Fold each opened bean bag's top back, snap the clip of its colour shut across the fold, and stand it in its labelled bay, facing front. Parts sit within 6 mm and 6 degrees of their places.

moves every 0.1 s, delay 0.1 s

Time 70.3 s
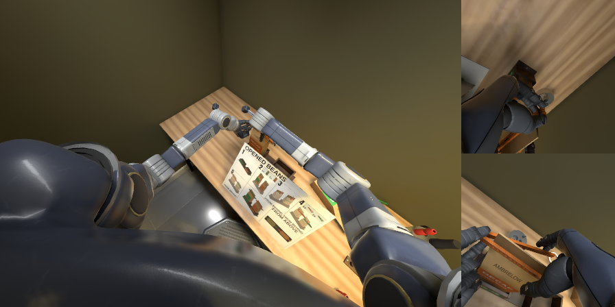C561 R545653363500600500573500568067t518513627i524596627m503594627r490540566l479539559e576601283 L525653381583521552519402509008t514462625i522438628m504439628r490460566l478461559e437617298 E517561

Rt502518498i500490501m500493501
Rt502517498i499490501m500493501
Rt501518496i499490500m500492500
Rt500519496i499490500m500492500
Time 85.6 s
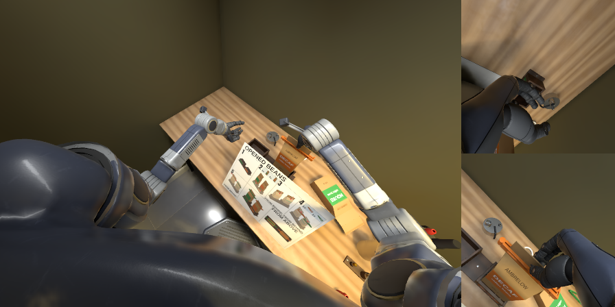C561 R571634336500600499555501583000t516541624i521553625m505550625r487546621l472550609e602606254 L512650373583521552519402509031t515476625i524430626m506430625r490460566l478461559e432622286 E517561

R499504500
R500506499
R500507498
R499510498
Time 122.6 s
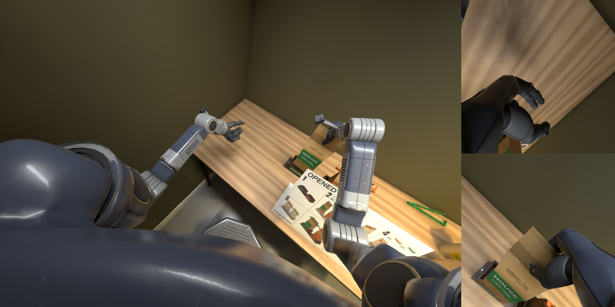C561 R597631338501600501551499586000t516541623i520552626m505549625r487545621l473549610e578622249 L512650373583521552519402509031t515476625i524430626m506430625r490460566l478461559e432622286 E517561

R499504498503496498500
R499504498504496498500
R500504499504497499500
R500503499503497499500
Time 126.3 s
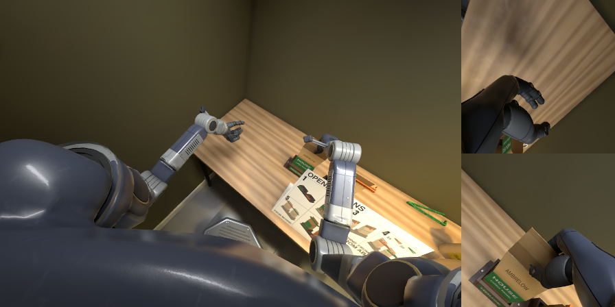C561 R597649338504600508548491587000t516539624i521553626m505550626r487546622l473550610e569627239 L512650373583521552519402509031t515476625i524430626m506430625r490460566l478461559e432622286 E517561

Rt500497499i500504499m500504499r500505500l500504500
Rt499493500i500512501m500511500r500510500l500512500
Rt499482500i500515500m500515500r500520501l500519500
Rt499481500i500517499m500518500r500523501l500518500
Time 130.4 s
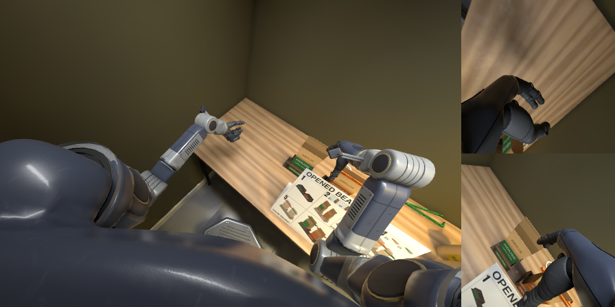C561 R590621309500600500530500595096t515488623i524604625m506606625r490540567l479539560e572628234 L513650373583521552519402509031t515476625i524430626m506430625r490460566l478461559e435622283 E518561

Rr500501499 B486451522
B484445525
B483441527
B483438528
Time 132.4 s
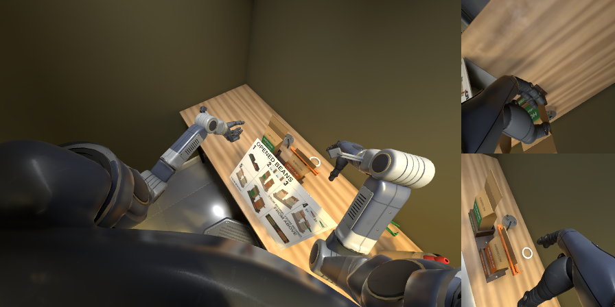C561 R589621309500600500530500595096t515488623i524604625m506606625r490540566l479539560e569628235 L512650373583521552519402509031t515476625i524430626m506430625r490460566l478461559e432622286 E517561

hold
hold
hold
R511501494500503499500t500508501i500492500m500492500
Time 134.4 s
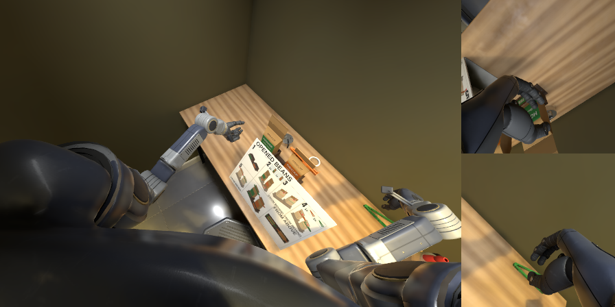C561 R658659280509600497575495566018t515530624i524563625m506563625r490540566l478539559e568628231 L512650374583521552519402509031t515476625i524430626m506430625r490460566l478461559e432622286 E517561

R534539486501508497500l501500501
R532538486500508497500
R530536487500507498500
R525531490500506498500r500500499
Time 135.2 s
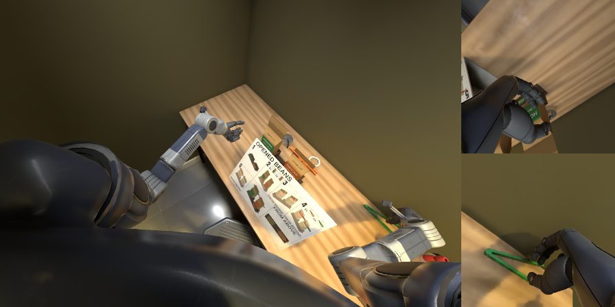C561 R680686271512599496585492553019t515529625i524564625m506564625r490540566l479539560e580624233 L512650374583521552519402509031t515476625i524430626m506430625r490460566l478461559e431622286 E517561

hold
hold
hold
hold
R499500501
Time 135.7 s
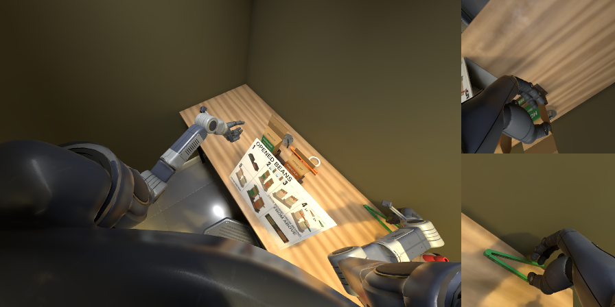C561 R680685271513599496585491552019t515529625i524564625m506564625r490540566l479539560e580624233 L512650374583521552519402509031t515476625i524430626m506430625r490460566l478461559e432622286 E517561

hold
hold
hold
R499509499
R499521498
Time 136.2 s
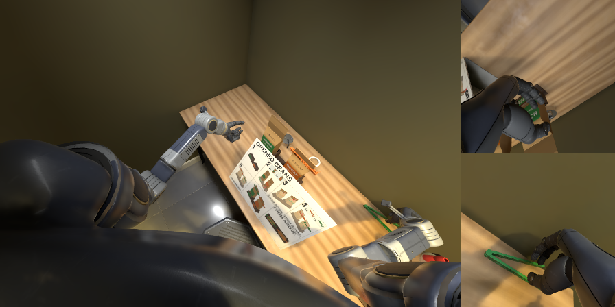C561 R680686271513599496585491552019t515529625i524564625m506564625r490540566l479539560e581624233 L512650374583521552519402509031t515476625i524430626m506430625r490460566l478461559e432622286 E517561

R499527499
R500526499
R500520499
R499513499
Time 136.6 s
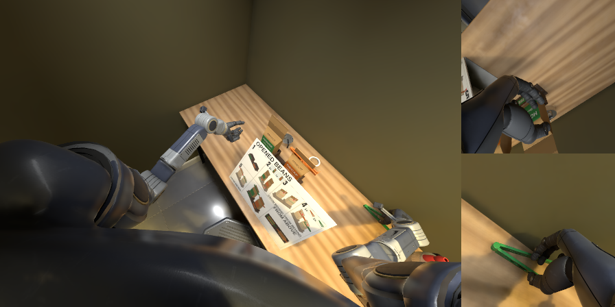C561 R680698271512599496585492552019t515529625i524564625m506564625r490540566l479539560e584623234 L512650374583521552519402509031t515476625i524430626m506430625r490460566l478461559e432622286 E517561

R498506500
R498503499
hold
Rt501500500
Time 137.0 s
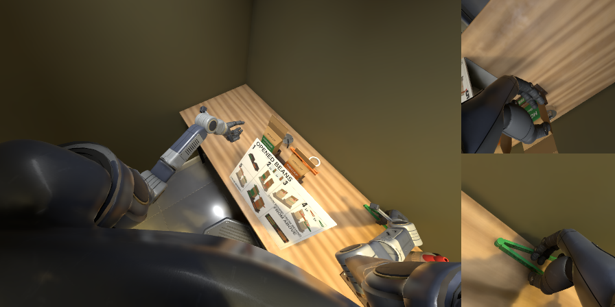C561 R681700271513599496585491552019t514530624i524564625m506564625r490540566l479539560e586622234 L512650374583521552519402509031t515476625i524430626m506430625r490460566l478461559e432622286 E517561

Rt501504500i500497500m500495500
Rt501505500i500496500
Ri500496500m500494500
Rt500506500i500496500m500494500
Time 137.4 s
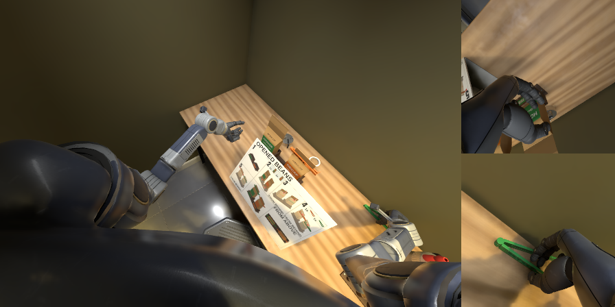C561 R681699271513599496585491552013t515532625i524560625m506559626r490540566l479539560e586622234 L512650374583521552519402509031t515476625i524430626m506430625r490460566l478461559e432622286 E517561

Rt500506500i500496500m500494500
Rt500506499i500495500m500494499
Rt501507499i500495500
Rt501502499i500495500m500499499
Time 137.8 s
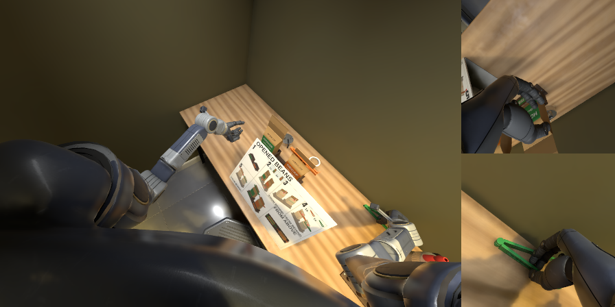C561 R681700271513599496585491552003t514535625i524555625m506553625r490540566l479539560e586622234 L512650374583521552519402509031t515476625i524430626m506430625r490460566l478461559e432622286 E517561

Rt501503499i500499500
Rt501510497i499497498m500496498r500500499l500500499
Rt502518494i498494497m499492496r500500497l500500497
Rt503522492i498492496m499490495
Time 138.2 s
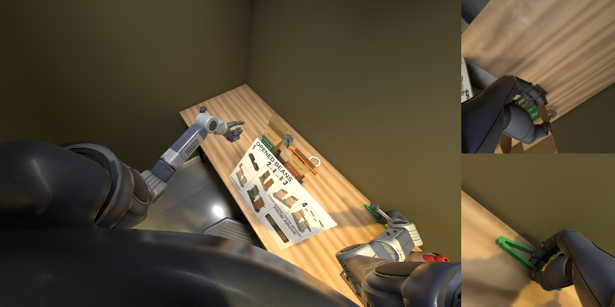C561 R681700271513599496585491552001t514537624i524553625m506552625r490540565l479539559e586622234 L512650374583521552519402509031t515476625i524430626m506430625r490460566l478461559e432622286 E517561

Rt503520492r500500497l501500497
Rr500500497l501501497
R498501500 L500497500500501500500
R497494499t503519493r500500497l500500498 L498485507501506500500
R496486500l500500498 L495471516502513499500
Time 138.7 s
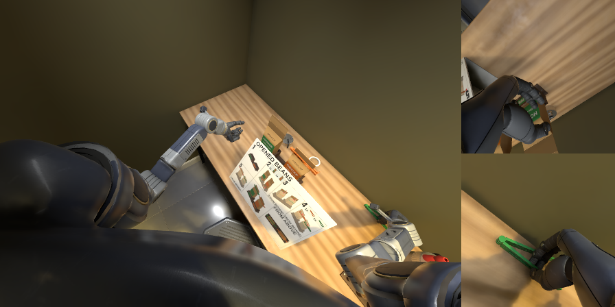C561 R680700271513599496585491552000t514538624i524553625m506552625r490540561l479540555e584623234 L512648374584521550519402509031t515476625i524430626m506430625r490460566l478461559e431621289 E517561

R493476501m499490495r500501497l500500498 L492458524502519499500
R487469504 L491451527503522499500
R480466511l500501498 L493453525503521498500e493463544
R476465519499501500500t502519493r500501498 L495462519502516498500e497468534
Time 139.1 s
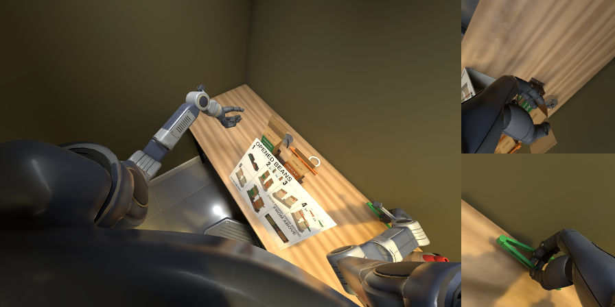C561 R675687273513599496585491552000t515538624i524553625m506552625r490541558l479540552e576626233 L510628385596518522519402498031t515476625i524430626m506430625r490460566l478461559e426607307 E517561

R473465525 L498478510501509499500
R471466530500501501500
R469467531500502501500r499502499l500501500
R469467532
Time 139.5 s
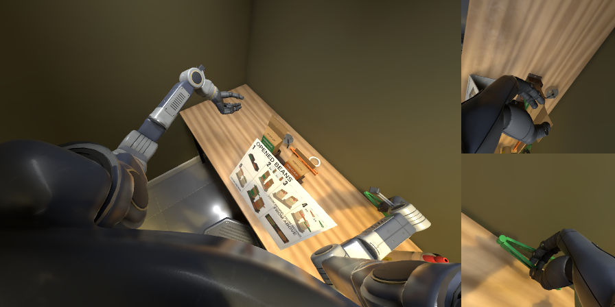C561 R663672286513599495586492550000t514538624i524553625m506552625r490542556l478541551e568628233 L510622387597517514518402496031t515476625i524430626m506430625r490460566l478461559e426602312 E517561

R467468532500501501500
R466468532500501501500
R466470531500501501500
R466471531499502501500
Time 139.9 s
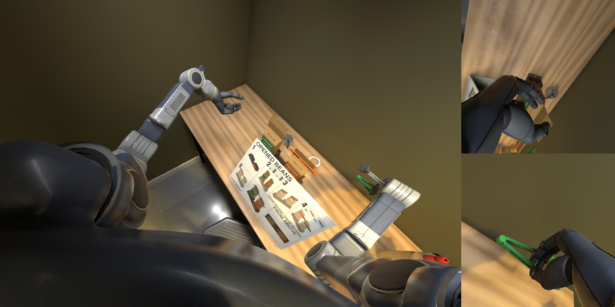C561 R650660298512599495587492549000t514538624i524553625m506552625r490543556l478542551e566628235 L510623387597517515518402496031t515476625i524430626m506430625r490460566l478461559e426602311 E517561

R465471531
R463472531500501501500e512497512
R462474531500501502500
R462474530500502502500
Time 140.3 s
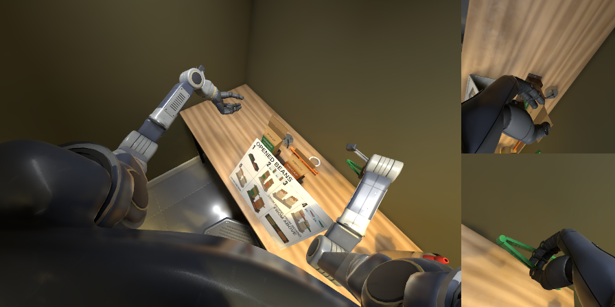C561 R634648312511599494588493547000t514538624i524553625m506552625r490543556l478542551e570627240 L510622387597517515518402496031t515476625i524430626m506430625r490460566l478461559e426602311 E517561

R460475530
R459477530499501501500 L499499499
R459479529499502501500
R458480529
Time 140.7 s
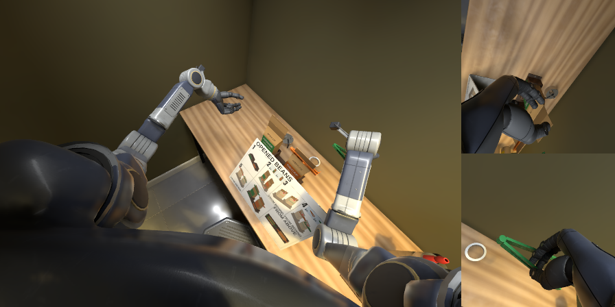C561 R614636327509599493590495544000t514538624i524553625m506552625r490543556l478542551e573623251 L509622387597517515518402496031t515476625i524430626m506430625r490460566l478461559e426602311 E517561

R457481528500501501500
R456482527499502501500
R455484527
R454485527500501501500
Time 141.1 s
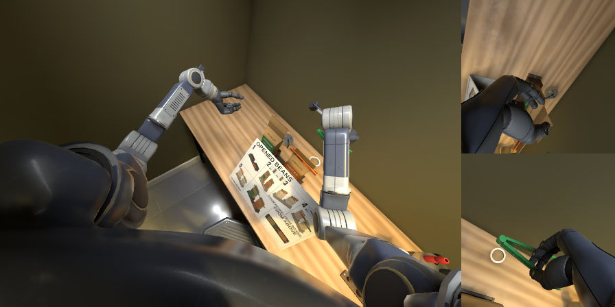C561 R597629338508599492591496542000t514538624i524553625m506552625r490543556l478542551e572618265 L509622387597517515518402496031t515476625i524430626m506430625r490460566l478461559e426602311 E517561

R454487526500502501500
R453489525500502501500
R452491524500501501500e483479530
R452492523500501502500
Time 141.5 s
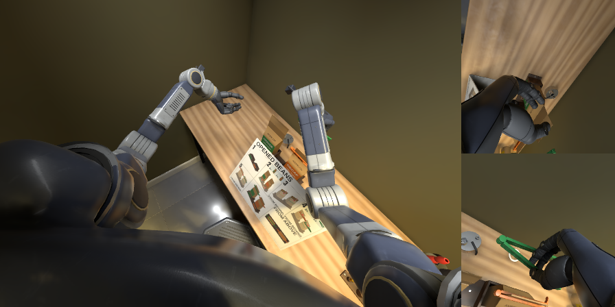C561 R576624350507599491592497540000t514538624i524553625m506552625r490543556l478542551e565609278 L509622387597517515518402496031t515476625i524430626m506430625r490460566l478461559e426602311 E517561

R452493522500502501500
R450495522500502501500
R450497521
R450499520500501501500
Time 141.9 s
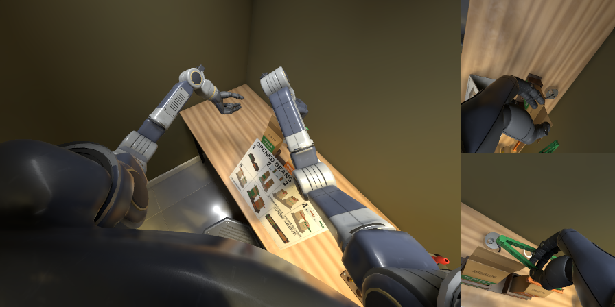C561 R555622361506599490593498537000t514538624i524553625m506552625r490543556l478542551e553599289 L509622387597517515518402496031t515476625i524430626m506430625r490460566l478461559e426602311 E517561

R450501519500502501500
R452502517
R460502514500501501500
R470501510
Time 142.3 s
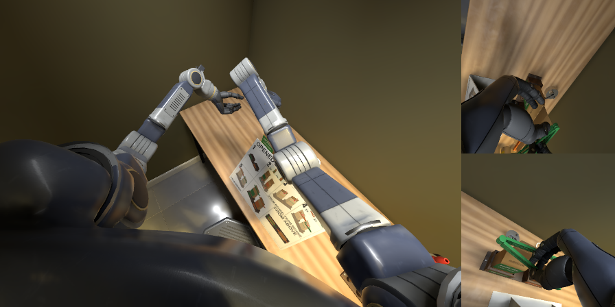C561 R533623369505599490594499535000t514538624i524553625m506552625r490543556l478542551e537584295 L509622387597517515518402496031t515476625i524430626m506430625r490460566l478461559e426602311 E517561

R484500504
R497500500501500501500
R502500498
hold
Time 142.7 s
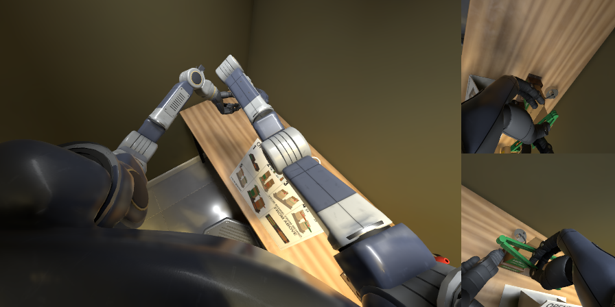C561 R527623372504599490594500535000t514538624i524553625m506552625r490543556l478542551e533580296 L510622387597517515518402496031t515476625i524430626m506430625r490460566l478461559e427602311 E517561

Rt501519493i498493498m499489494
hold
R501499497
R502499495
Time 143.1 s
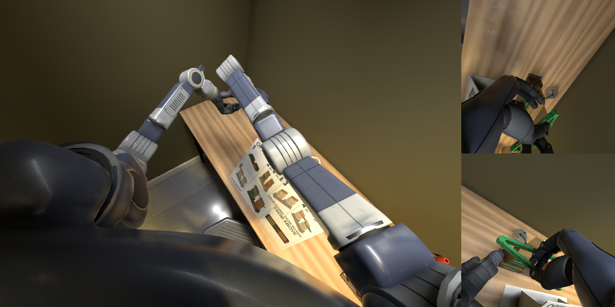C561 R527623372504599490594500535000t514538624i524553625m507552625r490543556l478542551e533580296 L510622387597517515518402496031t515476625i524430626m506430625r490460566l478461559e426602311 E517561

hold
hold
R502499498
hold
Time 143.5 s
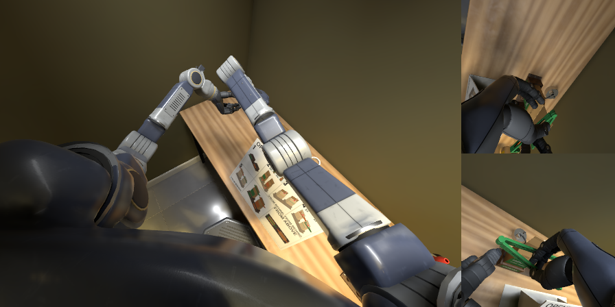C561 R527623371504599490594500535000t514538624i524553625m507552625r490543556l478542551e534581295 L510622387597517515518402496031t515476625i524430626m506430625r490460566l478461559e426602311 E517561

L503500499
L509503500500502500500
R501499498 L516505501499504500500
L521505501499504500500
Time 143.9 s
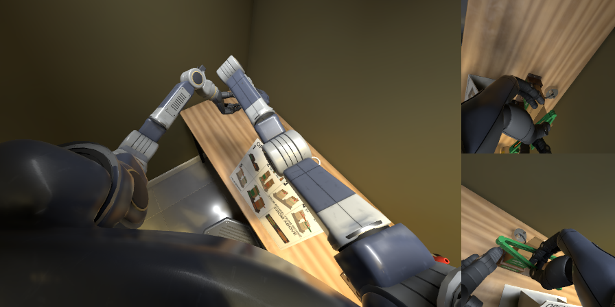C561 R527623371504599490594500535000t514538624i524553625m507552625r490543556l478542551e534581296 L512624387598517513518402496031t515476625i524430626m506430625r490460566l478461559e429602313 E517561

L521504501
L516503500500501500500
L511502500
hold
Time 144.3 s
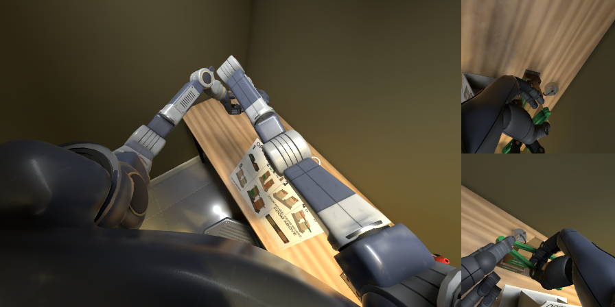C561 R527623371504599490594500535000t514538624i524553625m507552625r490543556l478542551e533581295 L520626388598517509517402496031t515476625i524430626m506430625r490460566l478461559e433601315 E517561

hold
hold
L501499498
hold
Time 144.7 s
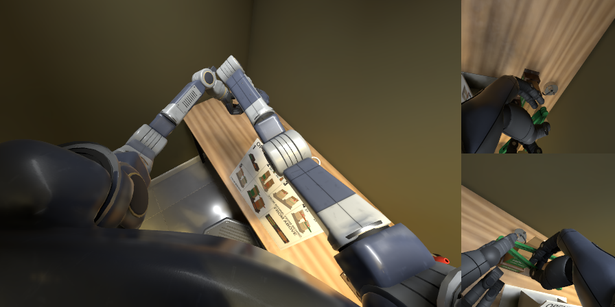C561 R527623371504599490594500535000t514538624i524553625m507552625r490543556l478542551e533581295 L520626388598517509517402496031t515476625i524430626m506430625r490460566l478461559e434601316 E517561

hold
L501499498
L501499498
L501499498
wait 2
Lt501490500i498504500m498505501
Lt500491501
Lt500491500i499504500m498505501
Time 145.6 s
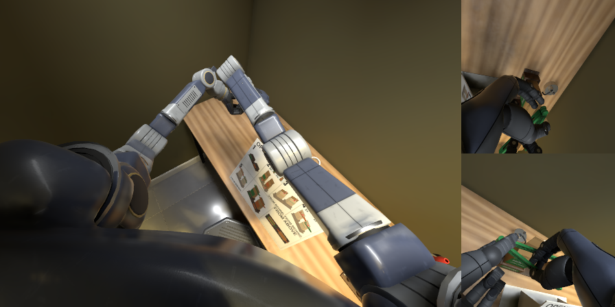C561 R527623371504599490594500535000t514538624i524553625m507552625r490543556l478542551e533581295 L521626388598517509517402496025t515472625i522432626m505432626r490460566l478461559e434601316 E517561

Lt501491499i500504500m499505500
Lt501493499i500504500m499505500
Li500504500m500505500
Lt500496500i499504500m500506500
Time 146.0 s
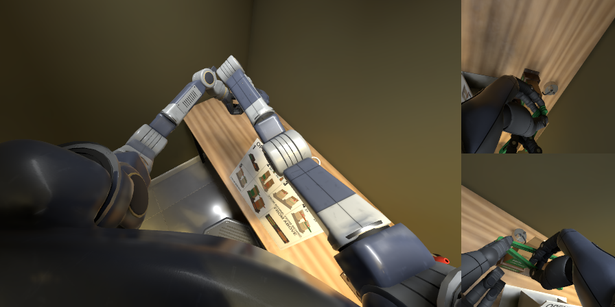C561 R527623371504599490594500535000t514538624i524553625m507552625r490543556l478542551e533581295 L521626388598517509517402496011t516463625i522436626m503438626r490460566l478461559e434601316 E517561

Lt500493499i499504500
Lt500489498i499504500m501507499
L501499498t500488496i500504500m501507498
Lt499490497
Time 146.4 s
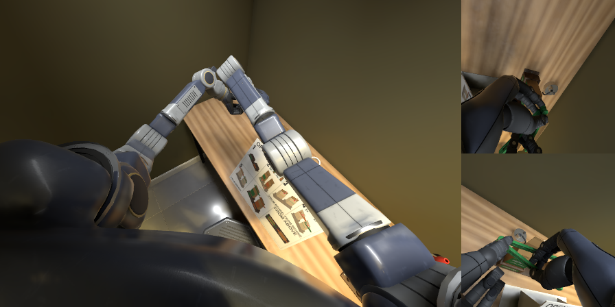C561 R527623371504599490594500535000t514538624i524553625m507552625r490543556l478542551e533581295 L521626388598517509517402496008t516462626i521438627m504440628r490460566l478461559e434601316 E517561

Lt498494498
Rt501514495i499495498m498491496 Lt497494497i501505499
Rt500505499i500498500m499497499
Rt500499500i500501500m500501500
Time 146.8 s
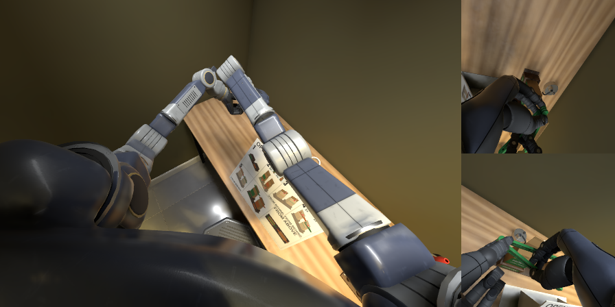C561 R527623371504599490594500535000t514537624i524553625m507552625r490543556l478542551e533581295 L521626388598517509517402496009t515464625i522439627m504441628r490460566l478461559e434601316 E517561

Rt500498500i500502500m501502500
Rt500498499i500504499m501504499
Rt500497500i500505500m501504500
Rt501489500i500512500m500513500r500498504l501498503
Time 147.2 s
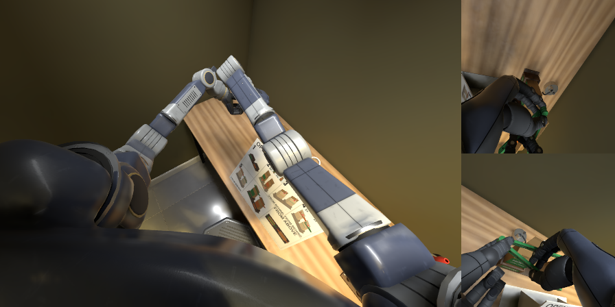C561 R527623371504599490594500535006t514535624i524556625m508555625r490543556l478542551e533581295 L521626388598517509517402496008t514464625i523440627m504441628r490460566l478461559e434601316 E517561

Rt501482500i500519500m499520500r500499504l500499503
Rt501476500i500524500m499524500r500498507l500498505
Rt500479500i500522500m499523500r500500504l500499503
Rr500500503
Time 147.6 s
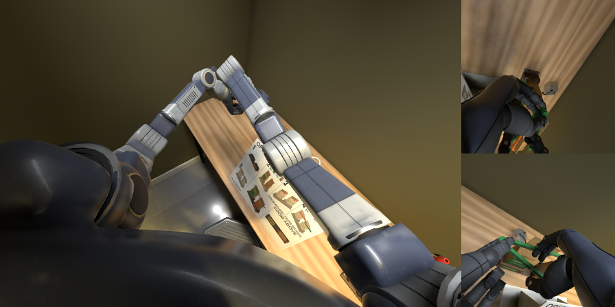C561 R527623371504599490594500535051t515513625i524580625m507579625r490541562l478540556e533581295 L521626388598517509517402496008t514464625i523440627m504441628r490460566l478461559e434601316 E517561

Rr500500502l501500502
Rr500500502
Rr500500502
R501498498l500500502
